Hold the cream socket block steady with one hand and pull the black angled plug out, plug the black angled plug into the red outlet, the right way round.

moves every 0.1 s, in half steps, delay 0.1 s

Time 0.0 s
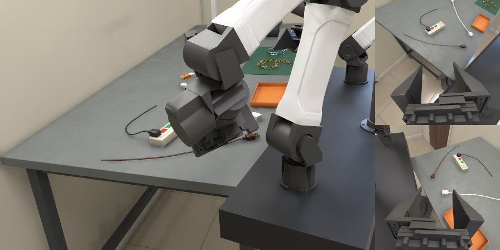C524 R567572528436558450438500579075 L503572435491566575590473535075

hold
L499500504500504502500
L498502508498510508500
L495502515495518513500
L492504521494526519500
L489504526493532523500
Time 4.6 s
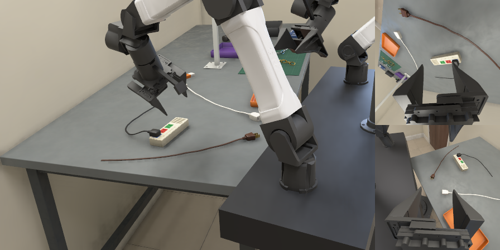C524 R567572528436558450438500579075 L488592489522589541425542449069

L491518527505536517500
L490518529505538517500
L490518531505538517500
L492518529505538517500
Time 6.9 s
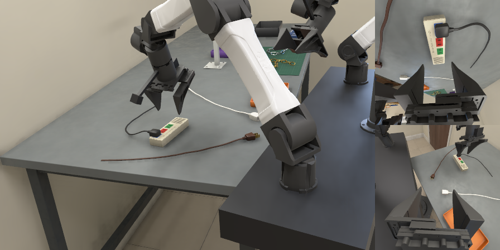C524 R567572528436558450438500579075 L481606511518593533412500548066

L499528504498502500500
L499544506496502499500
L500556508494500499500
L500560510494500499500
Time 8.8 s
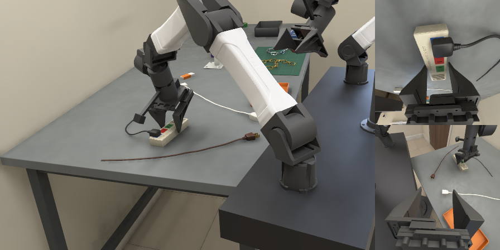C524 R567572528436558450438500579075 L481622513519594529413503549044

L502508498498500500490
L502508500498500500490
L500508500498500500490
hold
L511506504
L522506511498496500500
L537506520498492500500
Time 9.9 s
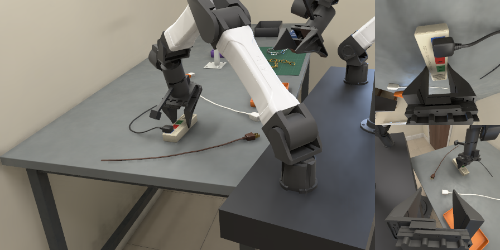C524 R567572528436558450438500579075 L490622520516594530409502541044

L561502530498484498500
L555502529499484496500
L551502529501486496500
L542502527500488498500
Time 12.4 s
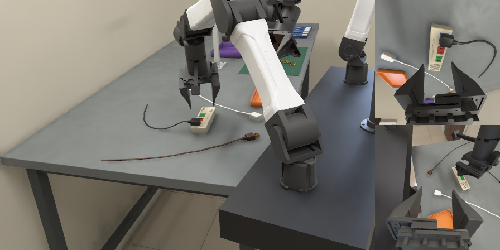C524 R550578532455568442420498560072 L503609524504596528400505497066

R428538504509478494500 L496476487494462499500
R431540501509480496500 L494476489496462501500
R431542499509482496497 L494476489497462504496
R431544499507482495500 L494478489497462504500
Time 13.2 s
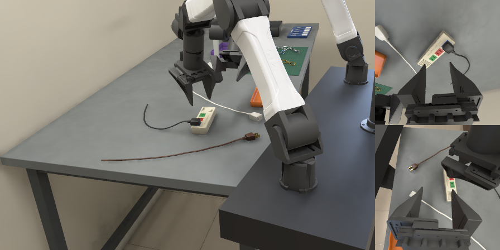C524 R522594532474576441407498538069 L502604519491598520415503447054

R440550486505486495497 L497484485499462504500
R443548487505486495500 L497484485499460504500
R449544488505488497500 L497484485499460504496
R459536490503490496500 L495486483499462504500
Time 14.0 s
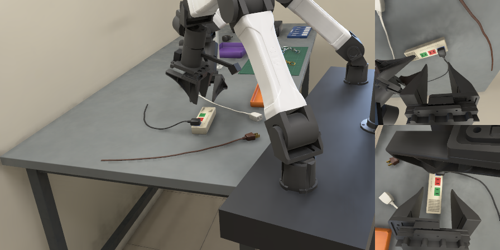C524 R505607528485580441403500525066 L502600514478597511454500411046

L495490485503468505500
L500490490503476505500
R502506498 L500492492501482504500
L495494493502488502500
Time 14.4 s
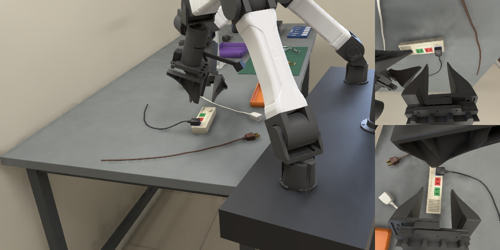C524 R505607528484580441403499525066 L501599512473596508472500404046

L496496497502494500497
hold
hold
L500494500
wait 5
R503516496 L498504500500500502500
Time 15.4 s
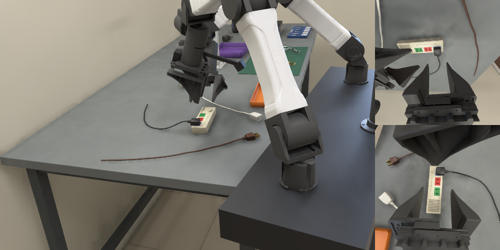C524 R505607528484580441403499525066 L501599511472596507475500403043

R505526493 L498514500
R508540489502498500500 L492530500498498500500
R509550487 L492544500496498499500
R507556487502498498500 L493554503494500499500
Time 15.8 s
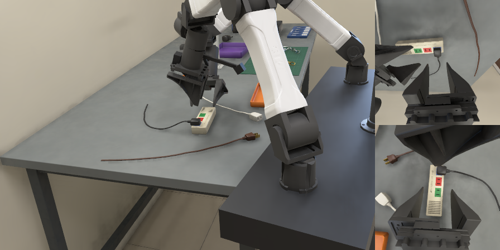C524 R506611527484580442403499524066 L500602511472596506475499403043

R507554487502498498500 L491556502494500501500
R504544491 L492558500494500501500
R503532495 L490554498494500499500
R500520498 L494544499
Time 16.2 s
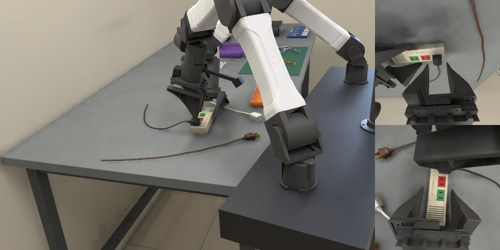C524 R506619525485580442403498523066 L499611512472596503475496403043

R502514498 L496532499496500499500
L496520499
hold
hold
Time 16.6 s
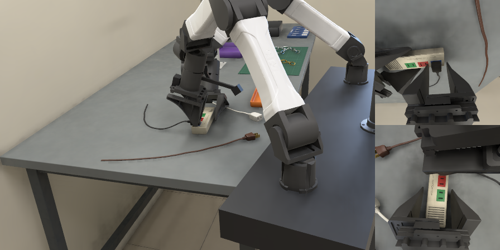C524 R506621524485580442403498523066 L499617512473596501475494403043

L498504502
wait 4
R502508498500500498486 L496502507502500500491
R502508498500500498460 L498502512504500501460
R503508496500498498460 L496502511504500501462
R502508498500500498490
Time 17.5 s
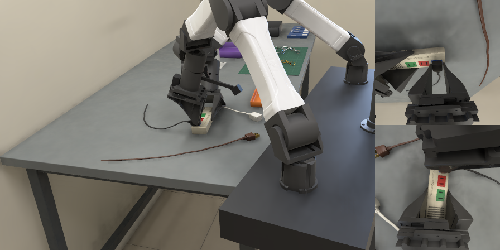C524 R506621525485580442403498523043 L499617513473596502475495403023

R502508498500500498490 L495502505
R503508496500498498490
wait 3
R524536513512500490500
R544566527522498480500 L496498507
R564594535532498470500 L489472512507500505500
R584618549542496461500 L482444517510500510500
R604646563554496452500 L475414522515500515500
R623672577564496443500 L470386527519500518500
R643698593576496434500 L465368532524500521500
R659720605584494427500 L462354537528500524500
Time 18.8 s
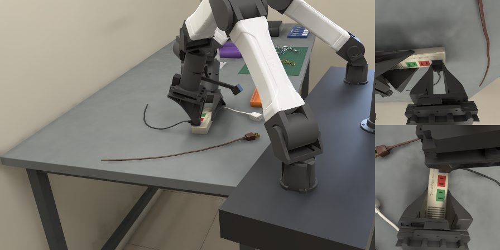C524 R507622526486581444403500523043 L498616513472596502475495403023

R660722607586494425500 L462354537528500524500
L462370537
R665722606
R661718603579496428500 L489488494
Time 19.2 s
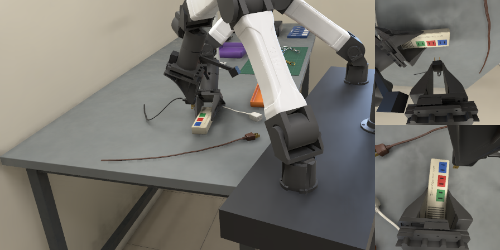C524 R507623526487583446403500523043 L495599518465593514475505403023

R641696593572496437500 L502514480492500498500
R623674581562496443500 L511534474485500493500
R611654569553498449500 L516546471482500488500
R591632557545498458500 L516552469480500486500
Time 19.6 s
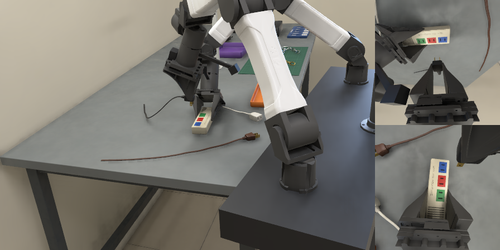C524 R507622526487583445403500523043 L496601517466594511475502403023

R573608543535500466500 L514540478486500489500
R557586532526500472500 L506522489
R539564520516500481500
R525546509509500487500
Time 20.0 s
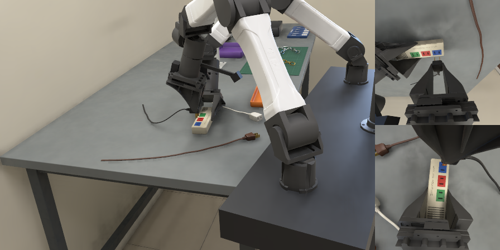C524 R506621526486582445403498523043 L499607513472596503475495403023

R521542506507500487500
hold
hold
R509520504501500494519
R503502496496500499500
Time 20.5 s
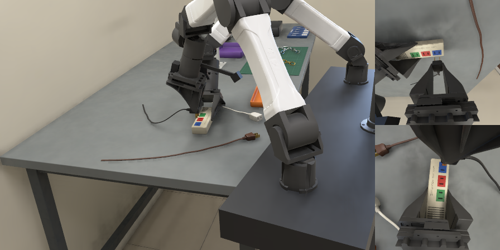C524 R506621525486582444403499523043 L498607513472596503475495403023

R501500494496500501500
R503504505498500500500 L502504500
R508500530 L506508513502498500500
R512498551502500500500 L509510528
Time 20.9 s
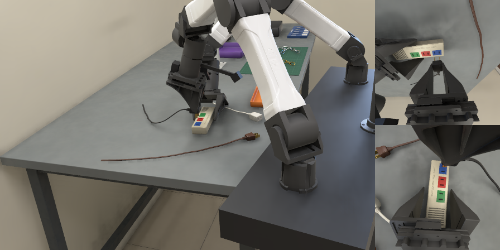C524 R506620525485580442403498523062 L499607513472596503474495403023

R513502566504502501500 L512512541504500501500
R512510564504502501500 L512514541505500503500
R508510542504500501500 L509510526504500503500
R503508517502500500492
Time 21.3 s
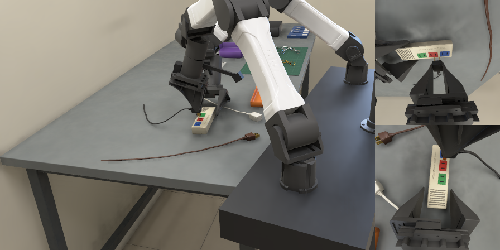C524 R509621536485581444403498524062 L501609519471596504475497403023

L498502508
hold
hold
R504504501500498498460
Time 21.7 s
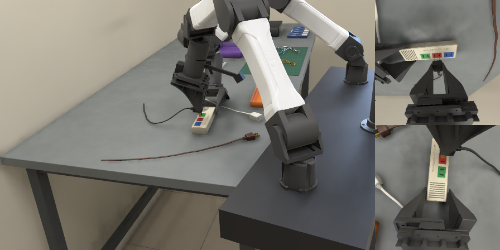C524 R509621538484582445403497524054 L501610520471596505475498403023

R502504500500500498460
R500504498500500498490
R502506502500500498490
R502504502500500498490
R500504500
hold
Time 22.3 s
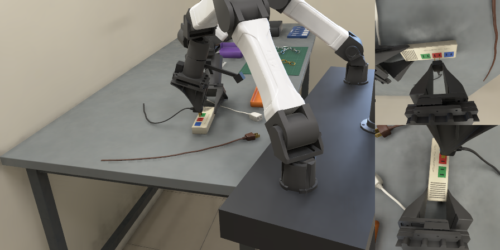C524 R509621538484582445403497523043 L501610520471596505475498403023

hold
L500506502
L500510502498498500500
L499512504496498499500
L499512504
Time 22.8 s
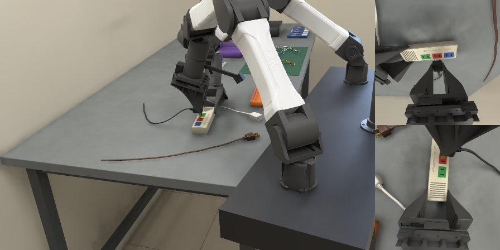C524 R509621538484582445403497523043 L501611520471596504476497403023

hold
hold
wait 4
L498506502498498500500
L498510502
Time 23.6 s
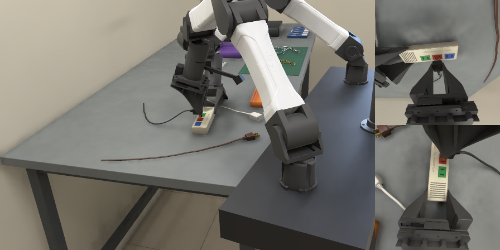C524 R509621538484582445403497523043 L501612521472596503476496403023

L500510502498498502500
L500510500
L498512500
L498516500
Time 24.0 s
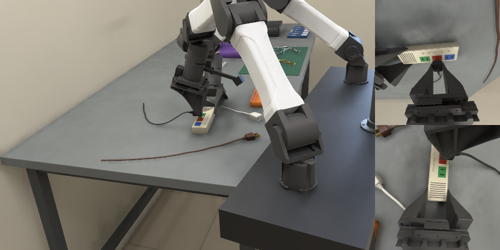C524 R509621538484582445403497523043 L501613521471596502477495403023

hold
hold
hold
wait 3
R502506500 L507540485491500496500
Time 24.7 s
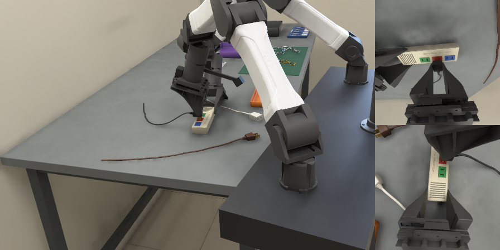C524 R509621538484582445403497523043 L501613521471596502477495403023

R504508501 L514568468484500491500
R505510503501500496500 L521592453478498487500
R508512500 L533614437471500484500
R508514502503500496500 L538636422461500480500
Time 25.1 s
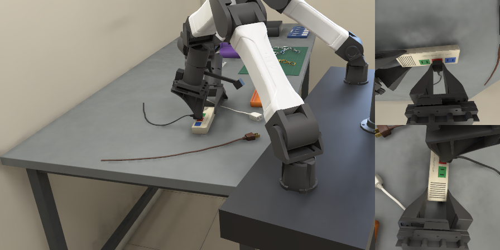C524 R509621538484582445403497523043 L501616520472596502477495403023

R508516502503500495500 L545658409456500477500
R510518500 L547662405456500477500
R511518504505500495500 L547656405456500477500
R511518506 L546656403456498477500
R513520507505500493500 L543652407458498477500
R517530505508500489500 L536624421465498481500
R522540514513500486500 L530594441474500487500
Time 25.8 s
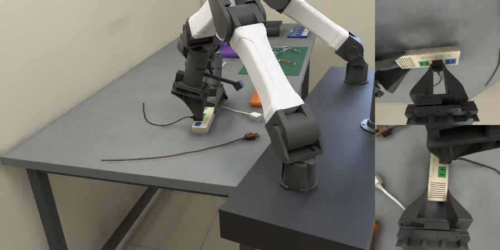C524 R509621538485582445403497523043 L501617520473596500477494403023

R527550518517498485500 L522566460482500490500
R533562519522498482500 L511536476489500494500
R540574526525498478500 L501504494498500498500
R547584532529500475500 L494478509506500501500
R547586530530498473500 L497474514
L497474514
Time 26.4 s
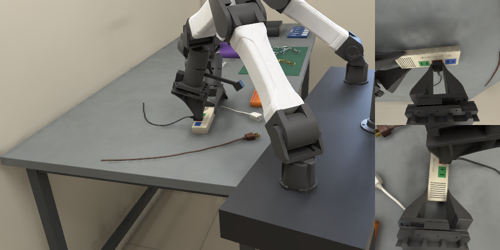C524 R509622538485582445403497523043 L500617521472596502477495403023

L495472513507500504500
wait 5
R535564521522498480500 L497486505504500501500
R524540515515498487500 L500498500500500500500
R512520511507500493500 L502500500
R502502498500500498522
R502500498500500500500
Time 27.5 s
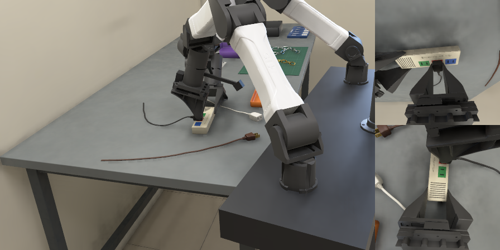C524 R509621538485582445403497523043 L501617521472596502477495403023

hold
hold
R500496502
R499482504
R501464506
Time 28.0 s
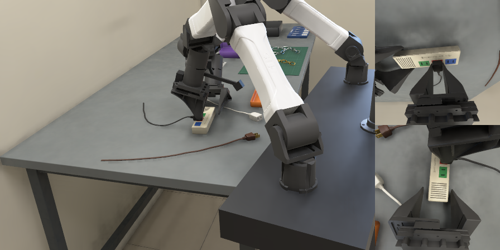C524 R510621538485581444403498523065 L501617521472596502477495403023

R505442515
R513426527 L498500500
R523422537 L487500493500504500500
R529426540 L473500484500508500500
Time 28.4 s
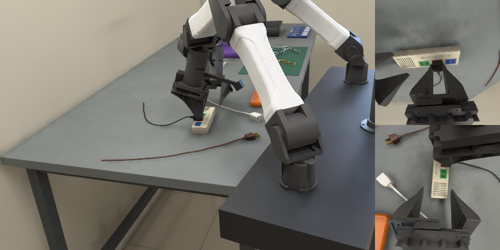C524 R511614539485581444403499523065 L501617521472596502477495403023

R524444531 L454498475500510500500
R518460522 L441498468500512500500
R508476512 L434496464500516500500
L436496465500516502500
